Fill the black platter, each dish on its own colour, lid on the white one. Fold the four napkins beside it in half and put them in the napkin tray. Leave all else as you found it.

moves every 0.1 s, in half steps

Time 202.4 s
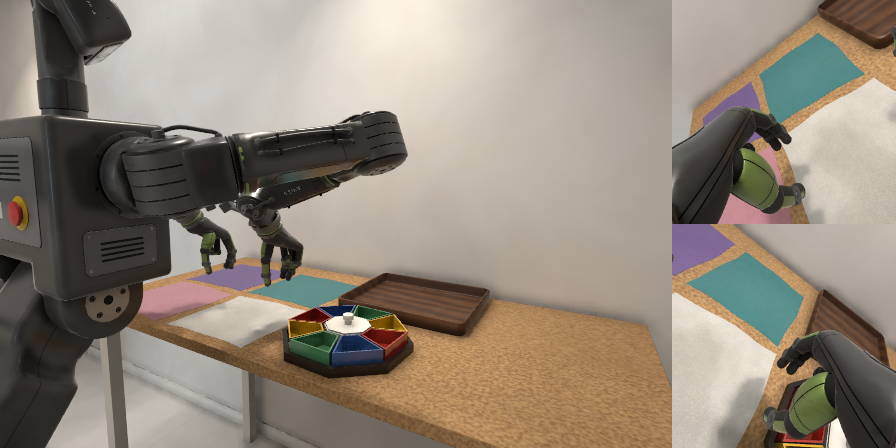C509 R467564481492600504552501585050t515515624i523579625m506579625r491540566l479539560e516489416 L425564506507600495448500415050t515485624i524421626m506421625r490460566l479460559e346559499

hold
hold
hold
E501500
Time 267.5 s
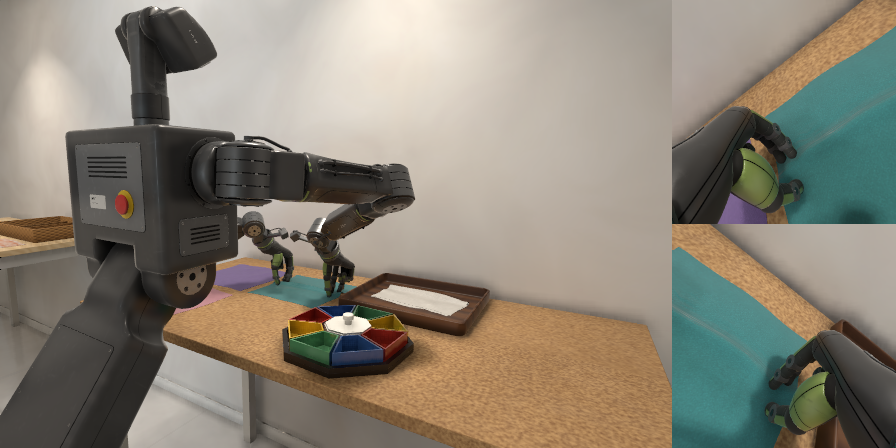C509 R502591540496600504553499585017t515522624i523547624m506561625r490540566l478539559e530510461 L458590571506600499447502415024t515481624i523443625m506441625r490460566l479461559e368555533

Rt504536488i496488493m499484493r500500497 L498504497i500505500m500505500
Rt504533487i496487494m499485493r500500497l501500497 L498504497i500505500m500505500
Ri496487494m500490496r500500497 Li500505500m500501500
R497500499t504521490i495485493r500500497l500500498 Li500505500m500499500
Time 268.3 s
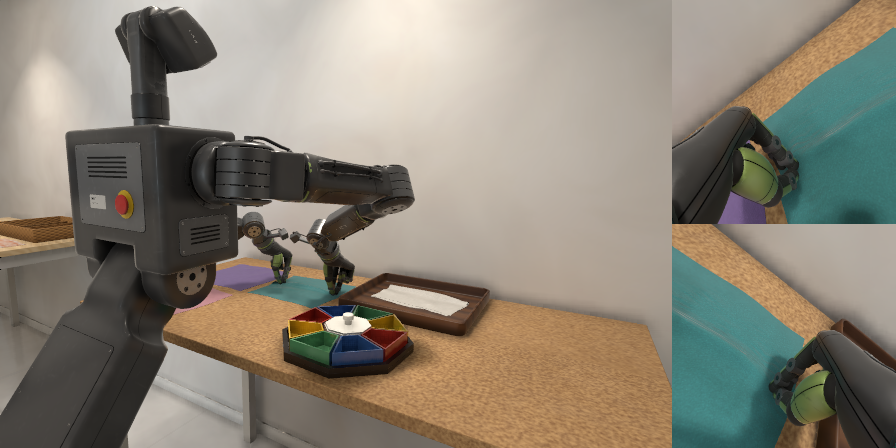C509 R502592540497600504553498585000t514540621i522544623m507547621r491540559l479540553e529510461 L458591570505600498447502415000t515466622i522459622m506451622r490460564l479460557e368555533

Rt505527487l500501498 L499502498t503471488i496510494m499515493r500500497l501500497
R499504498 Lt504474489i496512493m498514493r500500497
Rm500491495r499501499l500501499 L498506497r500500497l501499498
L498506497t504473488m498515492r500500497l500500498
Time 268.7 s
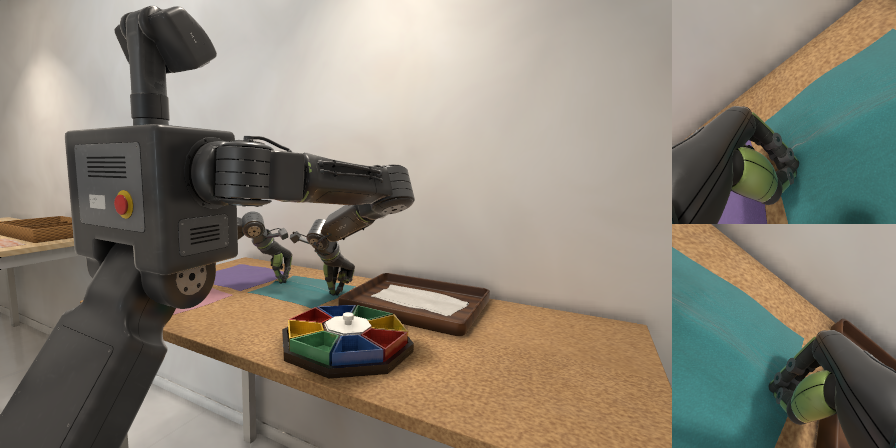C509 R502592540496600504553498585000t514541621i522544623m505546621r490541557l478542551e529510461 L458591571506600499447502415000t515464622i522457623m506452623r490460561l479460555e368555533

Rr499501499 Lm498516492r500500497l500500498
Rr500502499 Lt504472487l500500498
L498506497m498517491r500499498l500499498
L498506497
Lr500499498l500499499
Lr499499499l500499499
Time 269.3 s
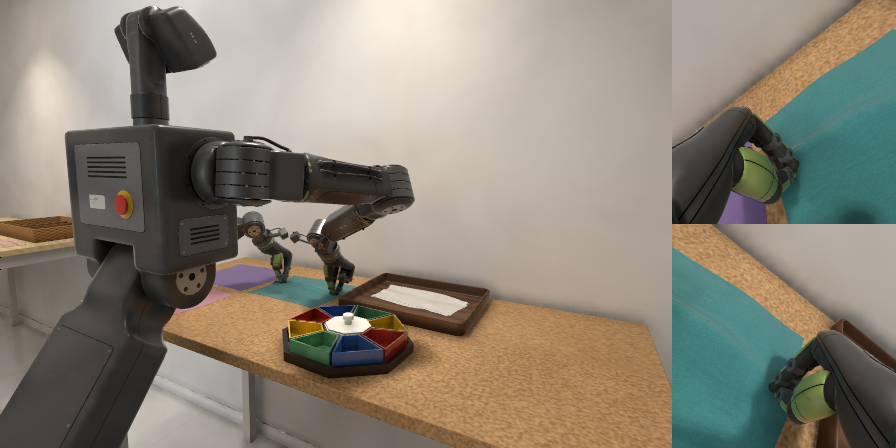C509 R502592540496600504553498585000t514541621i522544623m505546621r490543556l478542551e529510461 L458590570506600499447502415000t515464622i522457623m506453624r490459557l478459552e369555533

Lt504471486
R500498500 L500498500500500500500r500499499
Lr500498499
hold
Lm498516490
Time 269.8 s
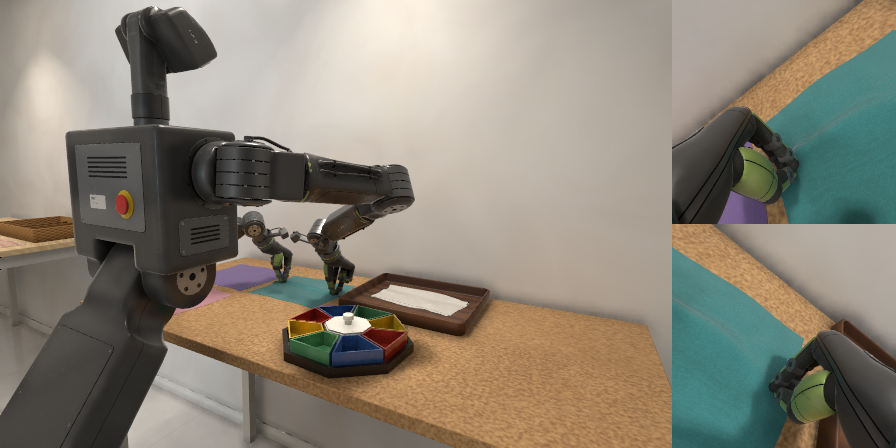C509 R502592540496600504553498585000t514541621i523544624m505546621r490543556l478542551e529510461 L458590571506600499447502415000t515464622i522457623m506453624r490457556l478458551e369554533

hold
R499498498t505526487 L499498498
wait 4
Rt504516492i498495497m500499498r500499502l501499501 Lt503480492i499503498m499507495r500501502l500501501
Rt502494500i502515502m501517503r500496504l501498504 Lt501501500i502483503m500486500r500503503l501503503
Rt501476503i502528503m501528504r500498508l500499505 Lt500519503i504467504m500471502r500502508l501502507
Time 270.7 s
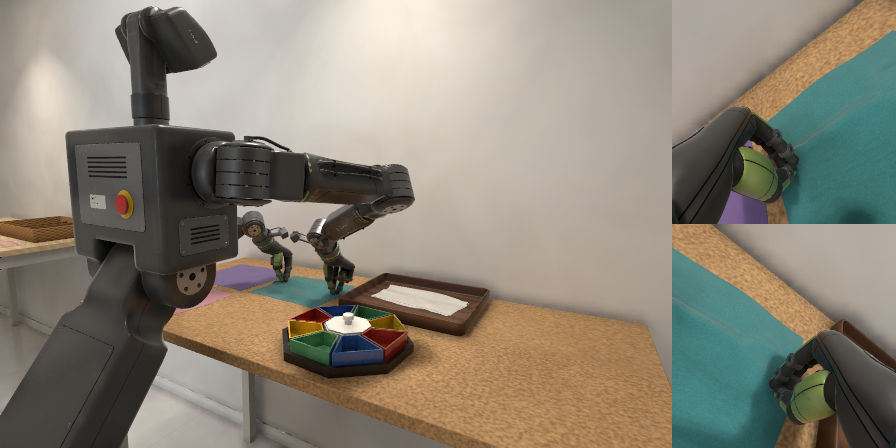C509 R502592540496600504553498585000t515540621i523551624m506555623r490540559l479540554e529510461 L458590571506600499447502415000t516462622i523448625m506446624r490459559l479461553e369554533

Rt500473503i501531501r500499505l500499504 Lt499525503i502473502m500474501r500501505l500501505
Ri499525500m500521501r500500503 Lt499520502i499480499m500480501r500500503l500500503
Rt500488500i498521497m500515500r500500502l500500502 Lt499508500i498490499m500492500r500500502l500500502
Rt500490500i500506499m500512500r500500502l500500502 Li499495499m500496500
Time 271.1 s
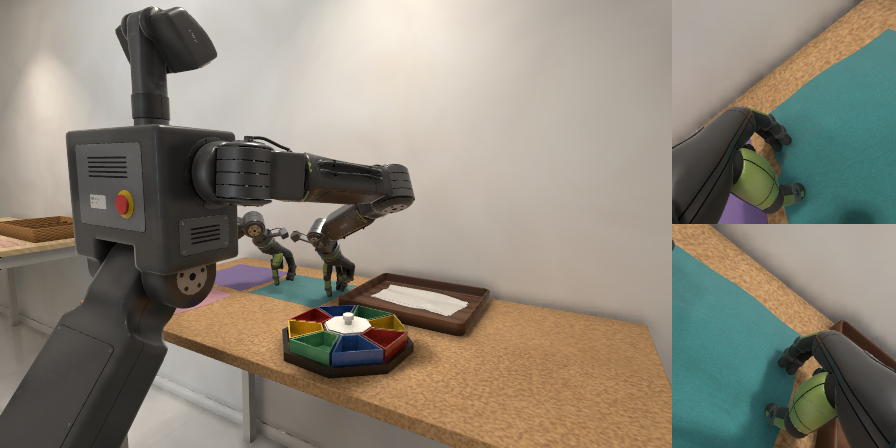C509 R502592541496600504553498585045t515519623i523581624m506579625r490540564l478540557e530510461 L458590571506600498447502415048t515485625i524422625m506422625r490460563l478461558e369555533

Rt500490501i501499501m500507500r500500502 Lr500500502l501500502
Rt500491501 Lr500500502
Rt500497501i500500501m500504500r500500501l501499501
Rt500506500i500499500m500498500r499500500
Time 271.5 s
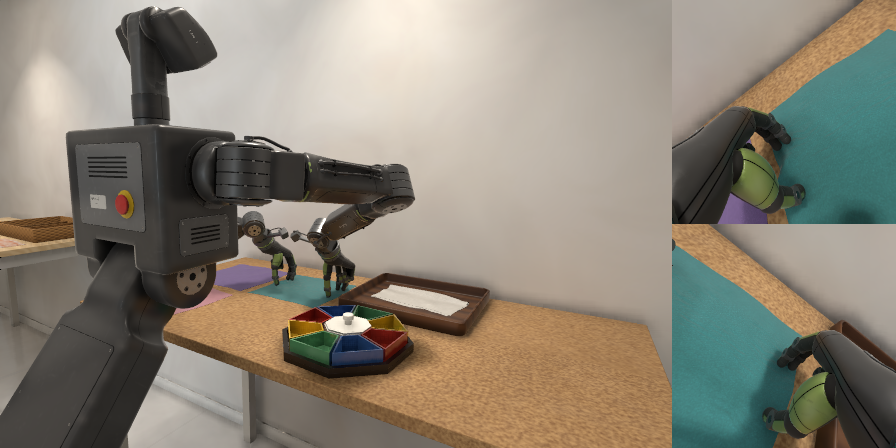C509 R502591541496600504553498585054t515514624i524581625m506587625r490540566l479539559e530510461 L458590571506600499447502415051t515486625i524421625m506421625r490460566l479461560e369555533

Rt500512499i500497500m500493500r500500498l500500498
Rt500499500i500498500m500495501r500500501l500500501
Rt500499500m500499500r500500501l500500501
Rt500505500i500497500m500499500r500501500l500500501
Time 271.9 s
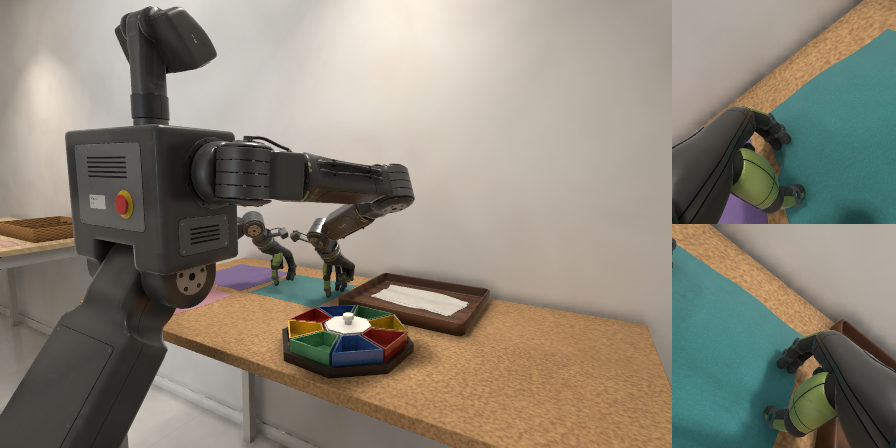C509 R502592541496600504553499585048t515516624i524579625m506581625r490540566l479539560e529510461 L458590571506600499447502415051t515486625i524421625m506421625r490460566l479461560e369555533

R497500495t500509499i500495499m500498499r500500497l501500497 L497496495
R495496491502498499500t500507500i500497500m500499500 L495496491
R496492490503498498500i500499500m500499500r500500497 L494492490
R498486492503500498500t500492501i500504501m500500501r500500502l500500502 L494490490
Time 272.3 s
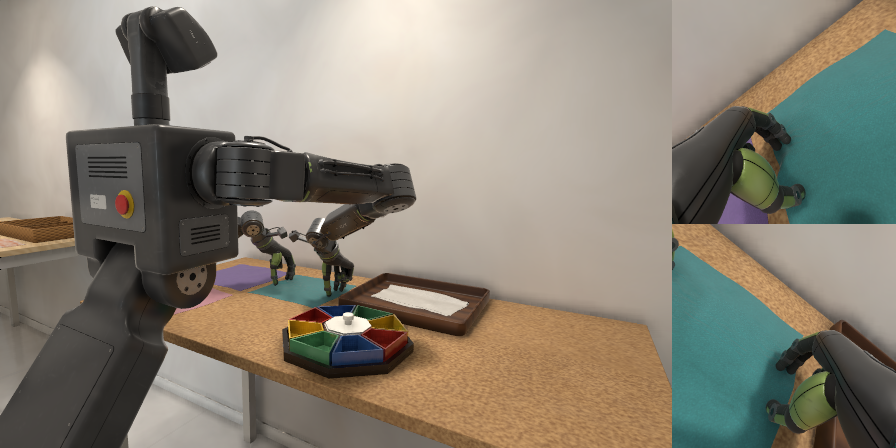C509 R501591539497600505552497585039t515523624i524575625m506580625r490540563l479539557e530510460 L458589569506600499447502415051t515486625i524421625m506421625r490460566l479461560e368555533

R497488495i500504500r500500502l500500502 L496490493
Rr500500502
R499498498t500497500r500500501l500500501
Rt500502500i500499500m500499500r500500501 Lt500498500i500501500m500501500
Rt500506500i500495500m500495500 Lt500495500i500505500m500505500
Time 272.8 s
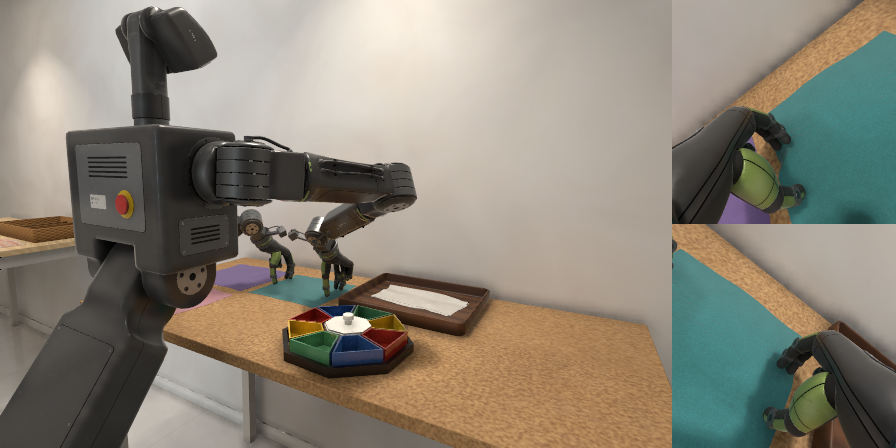C509 R501590539497600505552497585049t515515625i524579625m506579625r490540566l479539559e530509460 L457589569506600499447502415050t515486625i524421625m506421625r490460566l479461560e367555533

R498498497m500495500 L498498497t500495500
R498500497i500495500m500495500 L497500495t500495500i500505500m500505500
R498500497t500504499i500498500m500498499 L497502495502500499500t500499500i500500501m500501500
R496500498498500501500t501511498i500495500m500495499r500501498l500500498 L497502495t501491499i500504500m500504499r500500499l500500499
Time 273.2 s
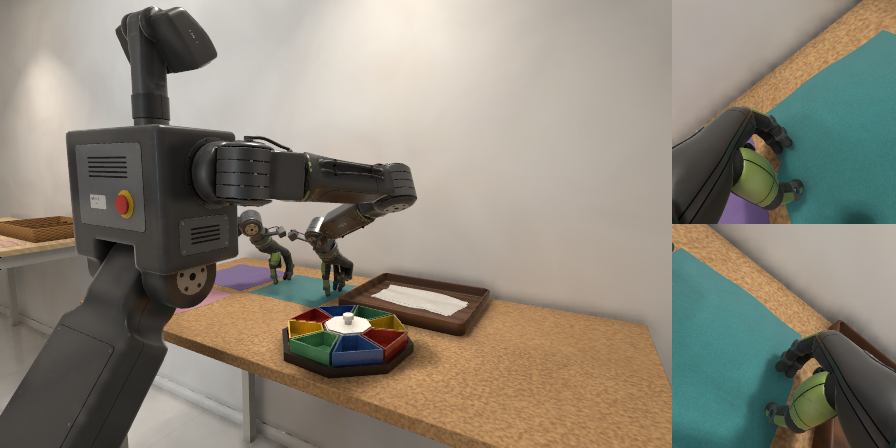C509 R501590539497600505552497585037t515521624i524573625m506574625r490540566l479539559e530509460 L457589568506600499447502415040t515481625i524426625m506426625r490460566l479461560e367555533

R496500498t500503500i500498500m500498500r500501500l501500500 Lt500499500i500501500m500501500r499500500l499500500
Rt500497501i500501500m500500501r500500501l500500501 Lt501492498i500505499m500505499r500500499l500500499
Ri500502500 Lt500502500i501500500m500500501r500500501l500500501
Rt500496500 Li500499500m500499500l501500500
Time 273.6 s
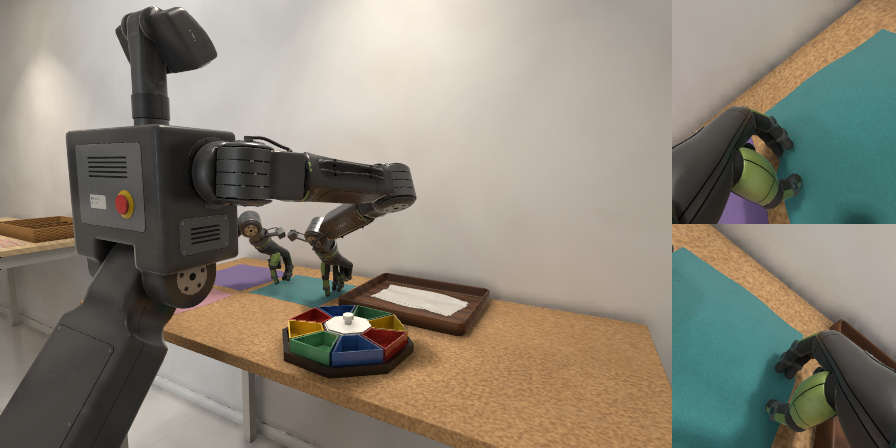C509 R500590539497600505552498585034t515523625i524572625m506572626r490540566l478539560e530509460 L457589568506600499447502415030t516475624i524429625m506430625r490460566l478461559e366555532

hold
Lm500499500
L499500498
R499502498 L501502497
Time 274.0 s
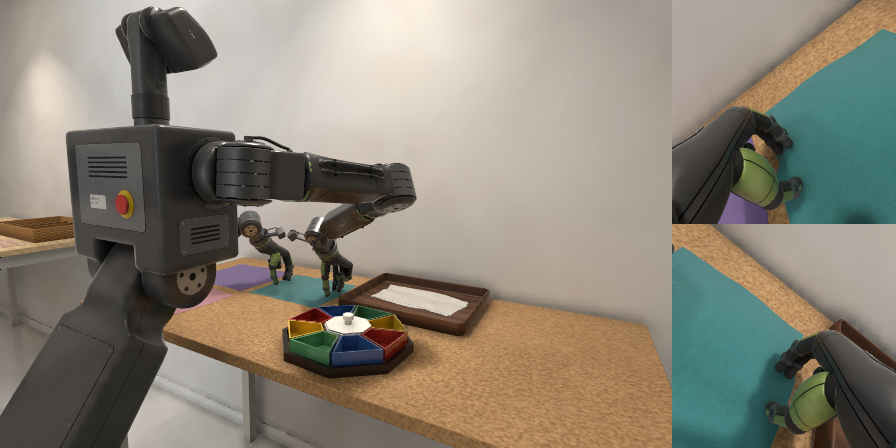C509 R500590539497600505552498585036t515521624i524572625m506572626r490540566l478539560e530509460 L457590568506600499447503415036t515478624i524427625m506428625r490460566l479461559e366555532

R499504498
R499504498 L499502498
R499502498 L499504498
R499504498 L499504498
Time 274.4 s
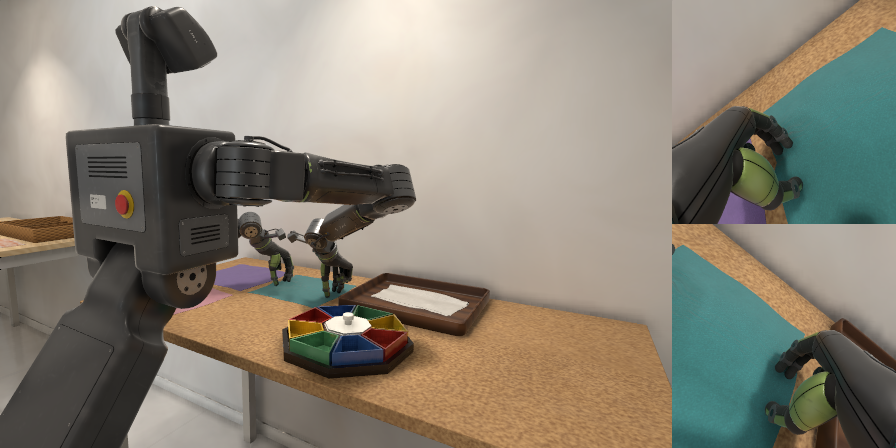C509 R500591539497600505552498585036t515521624i524572625m506572626r490540566l478539560e530510460 L457590568506600499447503415036t515478624i524427625m506428625r490460566l479461559e366555532

L499504498
R499504498 L499506498
hold
R499506498 Lt500501500
L499504498
Lt500501501
Rm500500499
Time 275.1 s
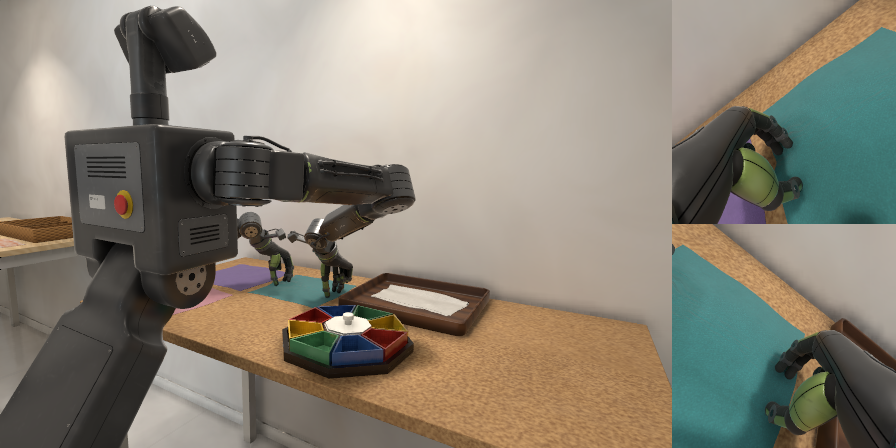C509 R500591539497600505552498585036t515521624i524572625m506572625r490540566l478539560e530510460 L457590568506600499447503415036t515478624i524427625m506428625r490460566l479461559e367555532

Rt500501501
Ri500499500m500499500 Lt500499500i500501500m500501500
Rt500505500i500495500m500496500 Lt500495500i500504500m500505500
R500504496t500506500
Ri500495500m500496500 Lt500495500i500504500m500505500
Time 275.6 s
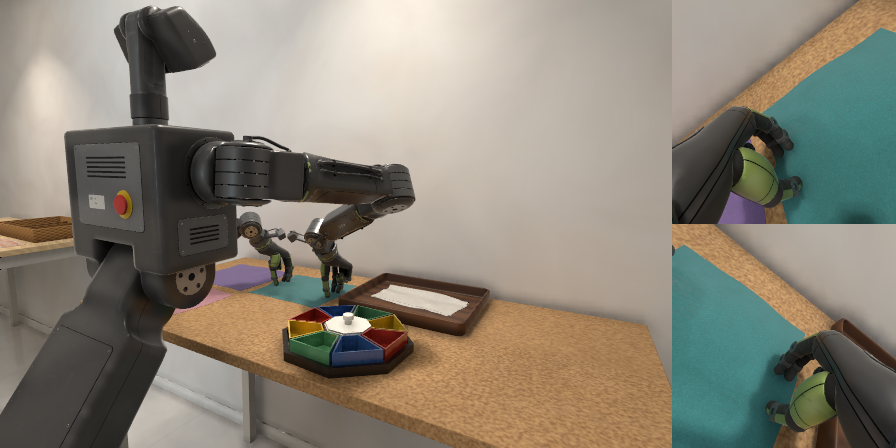C509 R500591538496600504552498585030t515523625i524568625m506568625r490540566l478539560e530510460 L457590568506600499447502415030t515477625i524431625m506432625r490460566l479461559e367555532

Rt500506500i500495500m500496501 Lt500494499i500504500m500505500
Rt500507499i500495500m500496500 L498504501t500493499i500504500m500505500
Rt500503499i500495500m500495500 Lt500498499i500504500m500505500
R502504499i500495500m500495500 Li500504500m500505500
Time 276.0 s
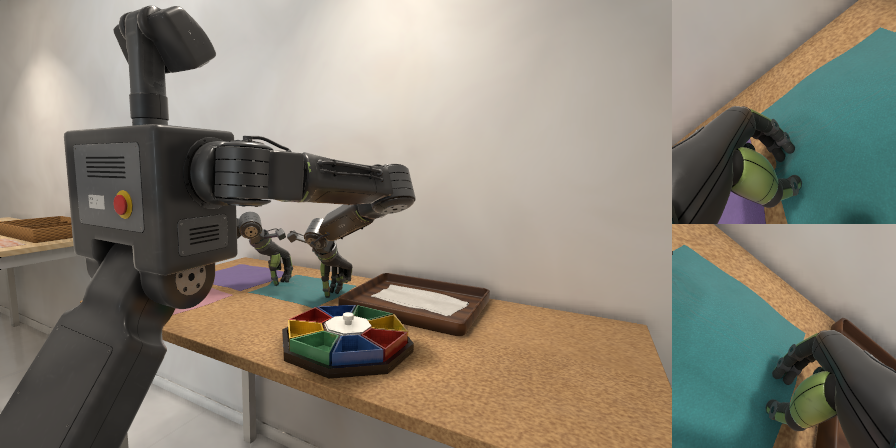C509 R500591538496600504552498585025t515524625i524563625m506564625r490540566l478539560e530510460 L457590568506600499447502415025t515476625i524435625m506437625r490460566l479461559e367555532

Ri500495500m500495500 L498502501i500504500m500505500
R502502499i500495500m500495500 Lt500499500i500505500m500505500
Rt500503500i500495500m500495500 Li500505500m500506500
Ri500494500m500495500 L498504497i500505500m500506499
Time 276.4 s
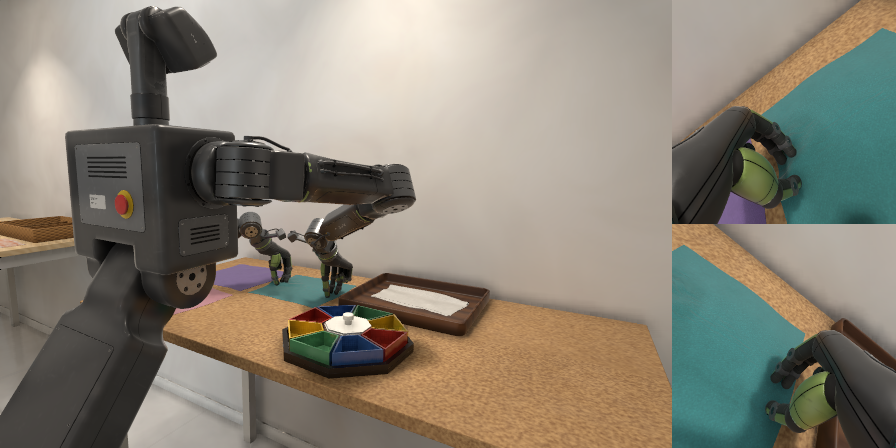C509 R500591539496600504552498585019t515522625i524556626m506557625r490540566l478539560e530510460 L457590568506600500447503415019t515476624i524442625m506443626r490460566l479461559e367555532

Ri500494500m500495500 Li500505500m500506499
Ri500494500m500495500 Li500505500m500506499
Ri500494499m500495500 Li500505500m500505500
Rm500494500 L498506497i500506500m500506500
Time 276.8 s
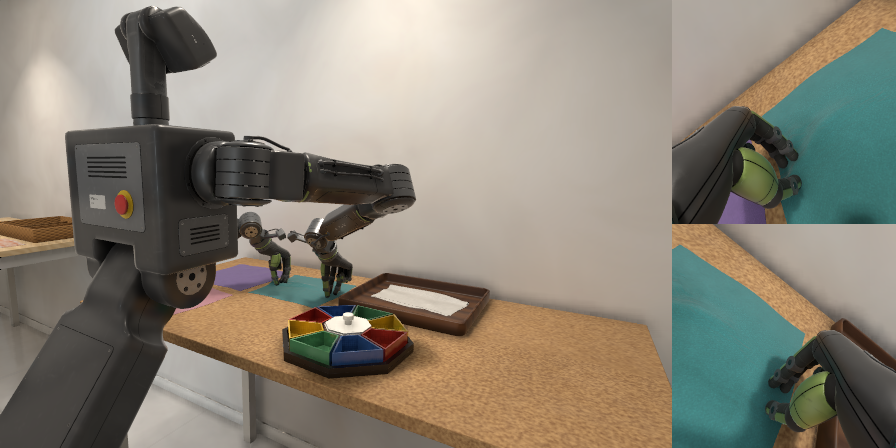C509 R500591539497600505552498585012t515523625i524548625m506551626r490540566l478539560e530510460 L457590568506600500447503415014t515476624i524447626m507447626r490460566l479461559e367555532

Rt500506499m500496499 Li500506499m500502499
Rt502520495i497494497m499493495r500500498l501500499 L497506495t501496500i500502499m500502499
Rt503532489i495488494m498488492r500500497l501500497 Lt502481496i498507497m499509496r500500498l500500499
R498502497t504536484i494485492m498486490r500500497 Lt503468489i496512494m498515492r500500497l500500497
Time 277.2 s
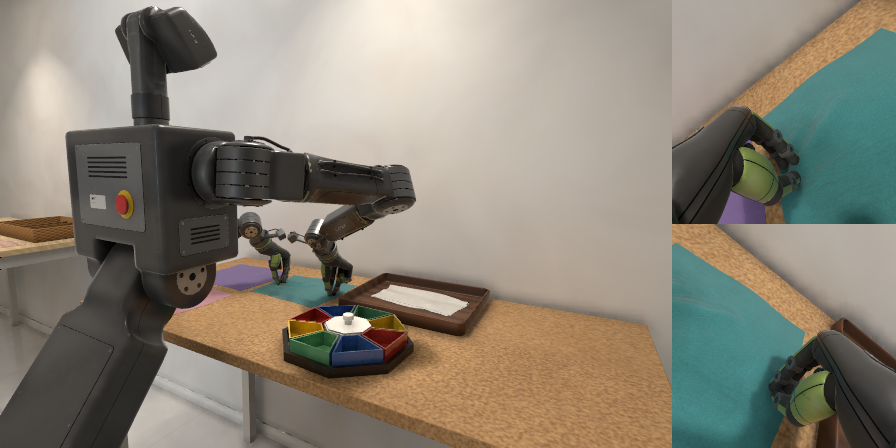C509 R500592539497600504552498585000t515537622i523544623m506544622r490540565l479539558e530510460 L457590568506600500447503415006t515471624i524452624m507449626r490460566l479461559e367556532

Rt504528487m498490494r500500497l501500497 Lt504464484i495516492m497519489r500500497l501500497
R500500500t500499503i500503501m500503504r500500503l500500502 Lt503471486r500500497
R500502500t500499503 Li496512494r500500497l501499497
Rt500502502 Lt504471486i496513493m498516491r500500497
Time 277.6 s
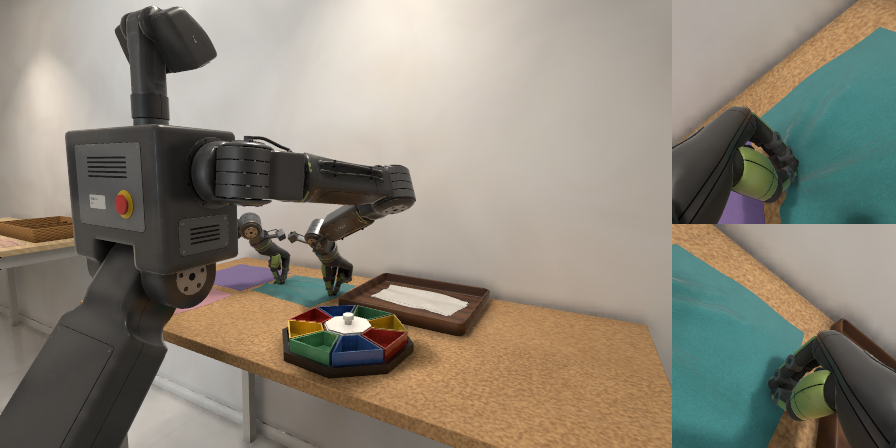C509 R500592539497600505552497585000t515538624i524548625m506546625r490540566l479539559e530510460 L457591568506600499447503415000t516463622i522456623m506453624r490460561l479460555e366556532

Rt500505500 Li496514493m498517491r500500497l500500498
Rt500505500 Lt504470486r500499497l500500498
Rt500506500 Lm498517490l500500498
R500498500t500507499 Lt504468485r500499498l500499498
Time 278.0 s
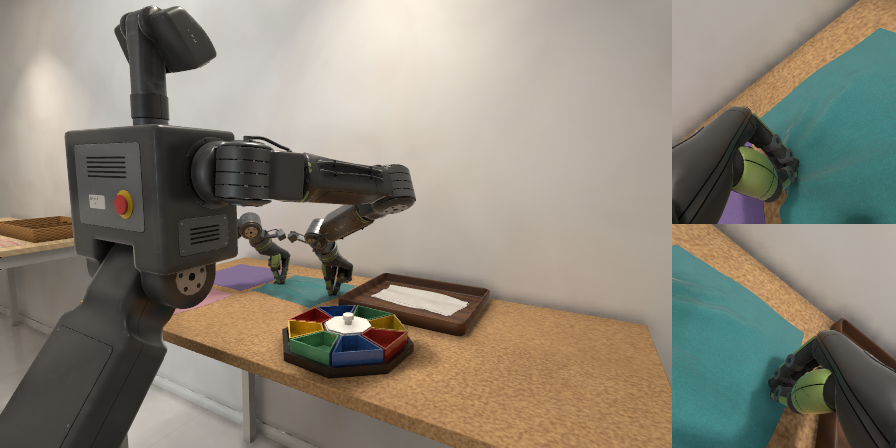C509 R500591539497600505552498585000t515540626i524549625m506547626r490540566l479539559e530510460 L457591568506600500447503415000t516464623i522457623m506454625r490459558l479460552e367556532

R497498499t500508499 Lr500499498
R494496499t501518493i497493498m499492496r500500498l500500499 Ll500499499
R493494497t503530485i495486494m498486492r500500497l500500497 Lr499499499l500499499
R497494499t504539479i493480491m497482488l501500497 Lr499499499
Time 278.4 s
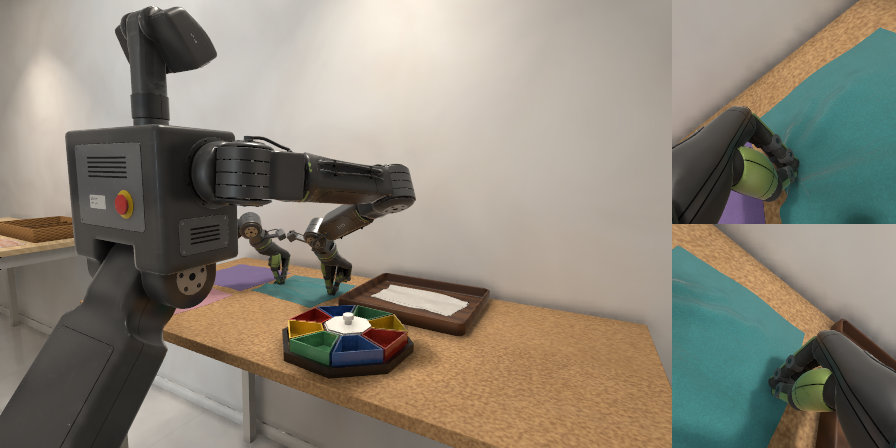C509 R500591539497600505552498585000t516545624i524550626m506545625r490540564l479539557e530510460 L457591568506600499447503415000t516464623i522457623m506454625r490458556l478459551e367556532

Rr500500497
Rm498486490r500500497l501501498 Lr500499499
Rr500500497l500500498
Rt499497500i500502500m501507501l500500498
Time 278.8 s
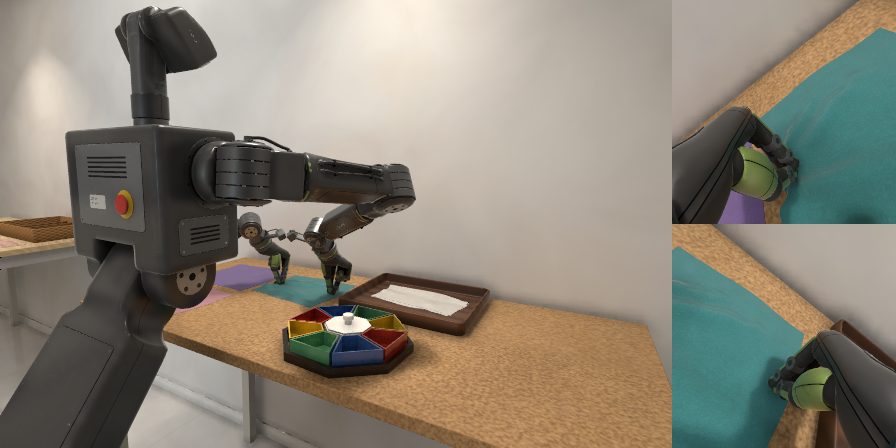C509 R500591539497600505552498585000t516546624i524549625m506543624r490540561l479540555e530510460 L457591568506600499447503415000t516464623i522457623m506454625r490457556l478459551e367556532

Rt499491501i501507501m501513502r499500500l501500500
R499498498t499479501i500516501m501525504r500500502l500500503
Rt499476501i499522500m501525502
Rt499478499m500518499r500500502
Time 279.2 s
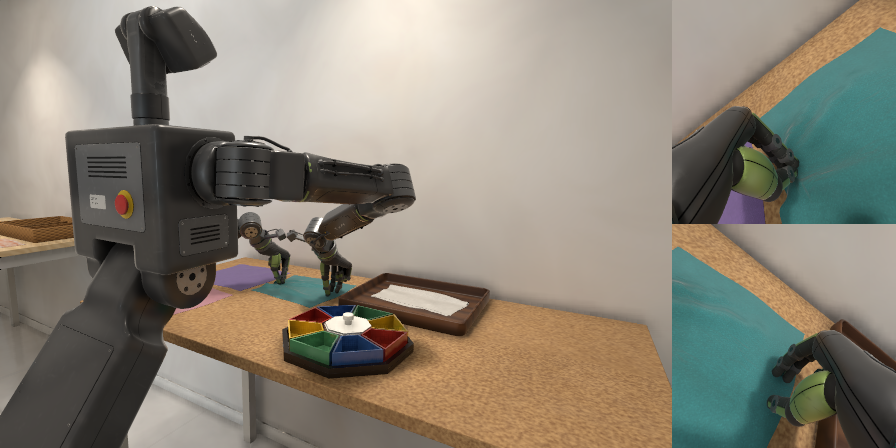C509 R500591539497600505552498585029t515526625i525569626m507569626r490540563l479539557e530510460 L457591568506600499447503415000t516464623i522457623m506454625r490457556l478459551e367556532

Ri499513499m499511499r500500502l500500502
Rr500500502
Rr500500502l500500502
Rr500500502
hold
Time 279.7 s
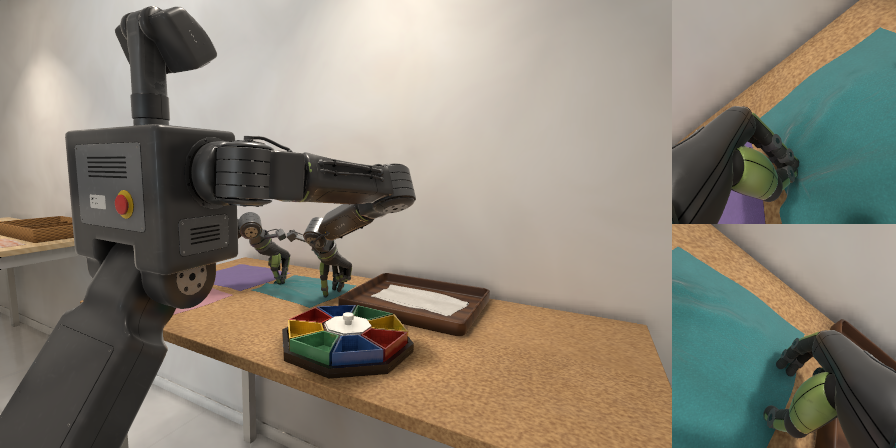C509 R500591539497600505552498585047t515516624i524578626m506577626r490540566l479539560e530510460 L457591568506600499447503415000t516464623i522457623m506454625r490457556l478459551e367556532

hold
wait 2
R499502498
R499504498
R497504499
